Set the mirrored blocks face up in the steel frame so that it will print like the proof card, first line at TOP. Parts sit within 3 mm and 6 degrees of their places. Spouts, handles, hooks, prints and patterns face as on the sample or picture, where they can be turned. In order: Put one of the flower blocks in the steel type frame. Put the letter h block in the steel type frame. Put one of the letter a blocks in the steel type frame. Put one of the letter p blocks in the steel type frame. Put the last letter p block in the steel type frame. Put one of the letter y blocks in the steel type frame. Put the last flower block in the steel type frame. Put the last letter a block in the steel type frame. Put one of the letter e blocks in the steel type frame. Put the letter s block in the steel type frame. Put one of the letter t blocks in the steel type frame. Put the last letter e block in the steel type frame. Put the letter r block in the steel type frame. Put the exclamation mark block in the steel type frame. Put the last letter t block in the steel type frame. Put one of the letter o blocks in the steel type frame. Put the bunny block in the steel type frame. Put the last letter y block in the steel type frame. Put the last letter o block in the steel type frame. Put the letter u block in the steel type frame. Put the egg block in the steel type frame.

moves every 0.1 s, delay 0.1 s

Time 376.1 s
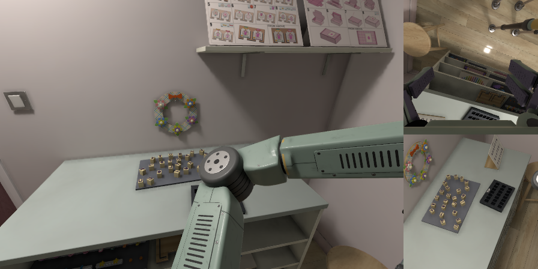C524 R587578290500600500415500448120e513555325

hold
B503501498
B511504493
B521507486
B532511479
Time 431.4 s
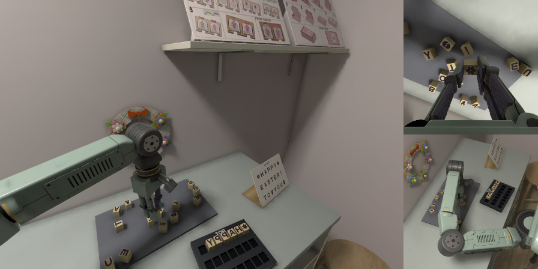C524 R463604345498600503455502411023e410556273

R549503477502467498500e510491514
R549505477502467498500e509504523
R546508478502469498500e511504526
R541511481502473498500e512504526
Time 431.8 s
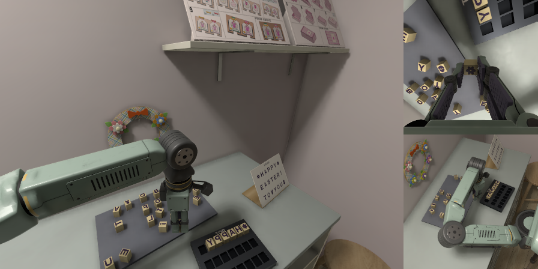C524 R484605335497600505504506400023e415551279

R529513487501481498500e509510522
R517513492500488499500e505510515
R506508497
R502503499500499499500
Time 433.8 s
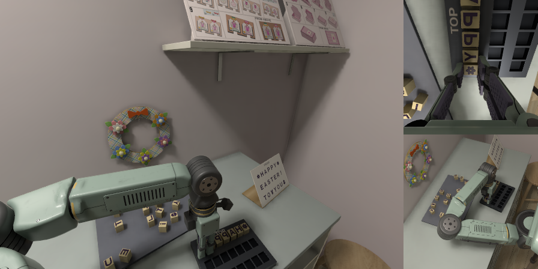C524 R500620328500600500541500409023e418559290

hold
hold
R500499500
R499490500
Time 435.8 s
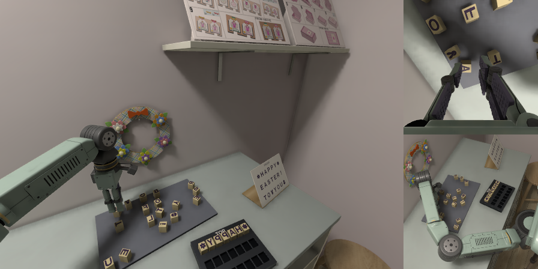C524 R427611359501600499518499402031e407565272

R498503502
hold
hold
R500507500
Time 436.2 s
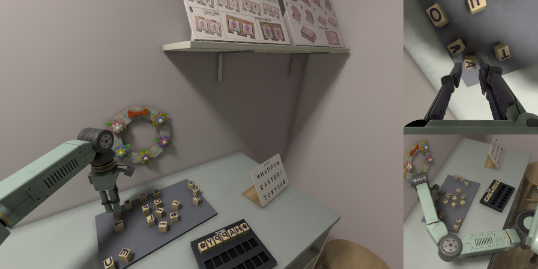C524 R424613361500600500517500401031e407566273

R500513501500499500500
R500514501
R501511500
R500506499
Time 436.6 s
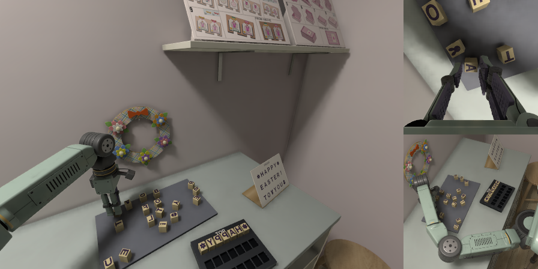C524 R424618361500600500518500402031e407568273

R500503500500500500469
hold
hold
hold
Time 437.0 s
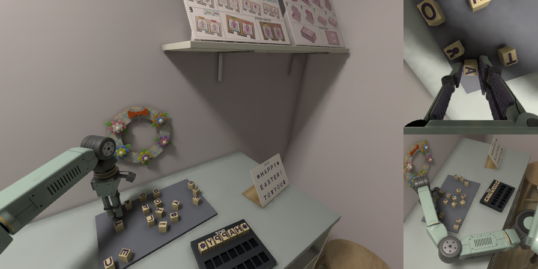C524 R424619361500600500518500402027e407569273

hold
hold
R500498500
R500490500
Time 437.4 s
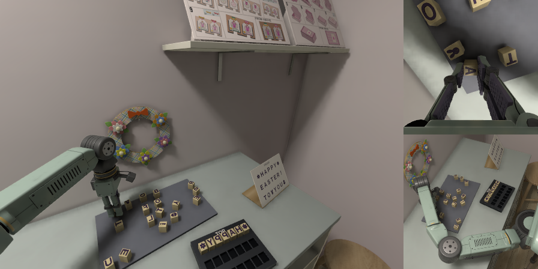C524 R424619361500600500518500402024e407569273

R502481499500501500500
R513475496500510500500
R527472493500521500500
R539479490500529500500
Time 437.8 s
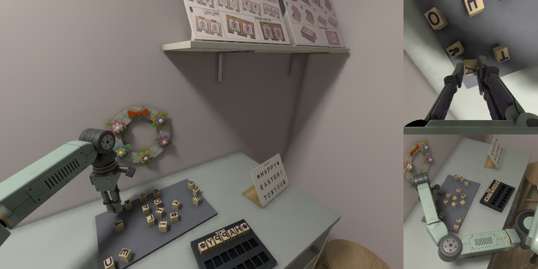C524 R426612360500600500511500401023e407566273

R547487487500535500500e504484500
R549493486500538500500e505484502
R550495486499538499500
R552497486499539499500
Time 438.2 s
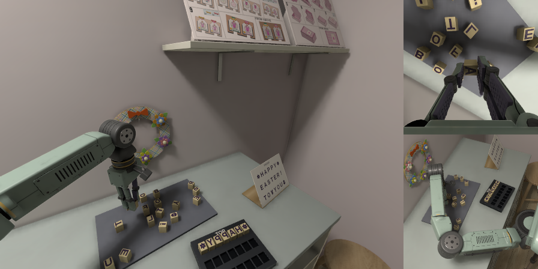C524 R445605355499600501462500408023e409560273

R551498486499539500500
R552498486500539500500
R551498487500538499500
R550500487499538499500e512498522
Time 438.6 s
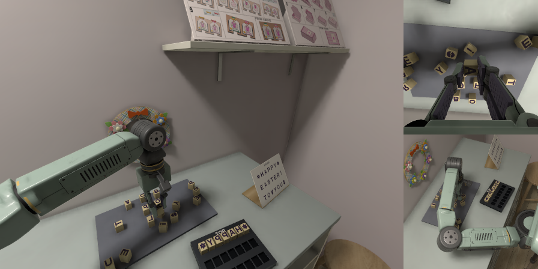C524 R468604349499600501416500445023e412561280

R549500487499538499500e515488520
R551501486500539499500e517492523
R550501486500538500500
R550502486500538500500
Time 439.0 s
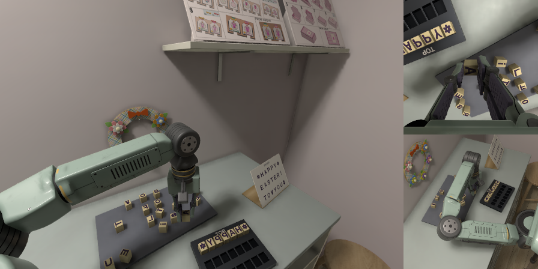C524 R490604343500600500400500502023e418558290

R551503486499538499500
R551504486499538499500
R549505487500538499500
R546507488500535499500
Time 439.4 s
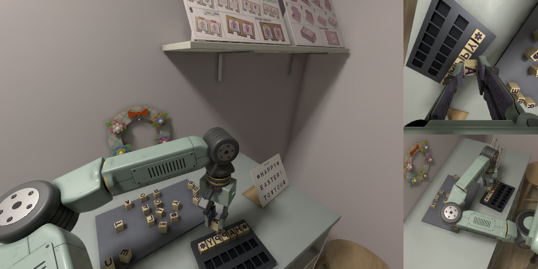C524 R510605337500600500414500551023e430561305

R542509488500532500500
R531511491500524500500
R519511495500514499500
R509506498500506499500
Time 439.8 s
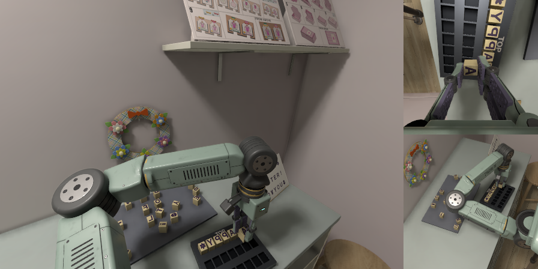C524 R531609331499600500454500589023e443564317

hold
R500500500
hold
R499501500500500500500
R499506500
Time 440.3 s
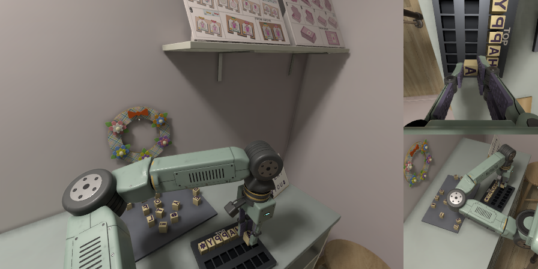C524 R533611331500600500459500591023e445565318

R499511500
R500513500
R500512500
R500510500
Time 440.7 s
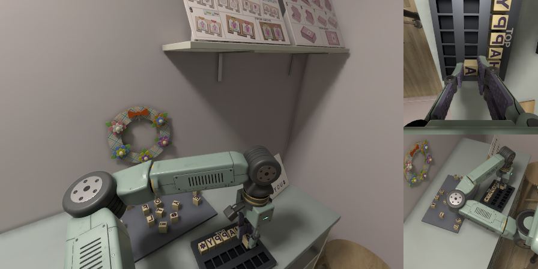C524 R533615331500600500459500591023e445567318

R500509500
R500508500
R500506500
R500503500
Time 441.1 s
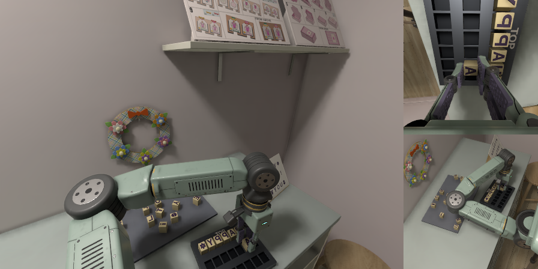C524 R533619331500600500459500591023e444569318

hold
hold
R500501500500501500510
R500501500500501500507
R500501500500500500500
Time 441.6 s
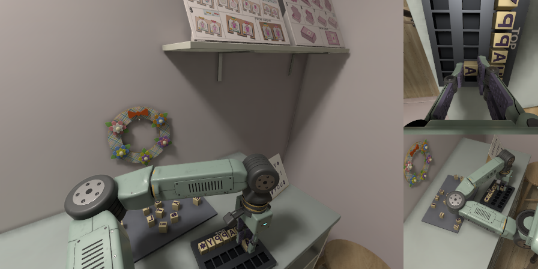C524 R533620331500600500459500591024e444569318

hold
R500494500
R500486501
R497482504500491500500
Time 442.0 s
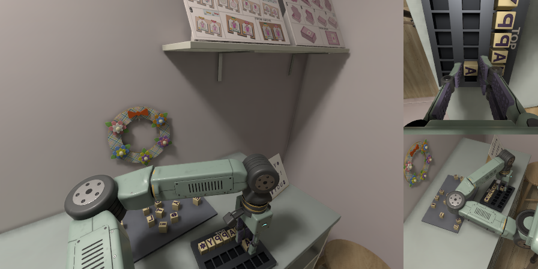C524 R533620331500600500459500591031e444569318

R492481509500477500500
R488485513500468500500
R487490515500463500500
R486493516500461500500
